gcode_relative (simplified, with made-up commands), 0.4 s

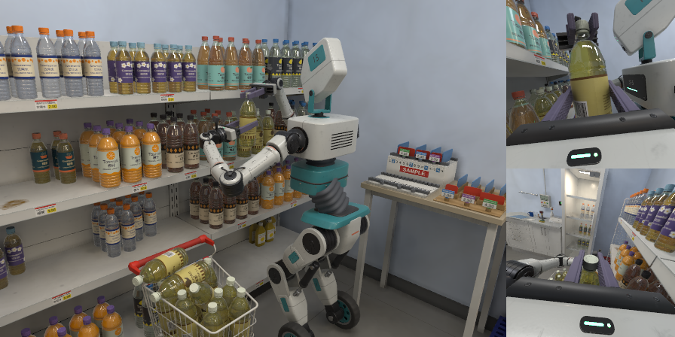R 324 227 1273, -19 96 -19, 98 20 1, 30. L 330 198 1147, -2 -97 24, -100 2 -1, 79. Base. Camera -948 1375 1423, 70 -66 -28, -68 -73 3

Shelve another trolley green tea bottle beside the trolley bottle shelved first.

T1 G91 G1 X0.0 Y0.0 Z0.0 A0.0 B0.0 C0.0 S0.2
T2 G91 G1 X0.0 Y0.0 Z0.0 A0.0 B0.0 C0.0 S112.6
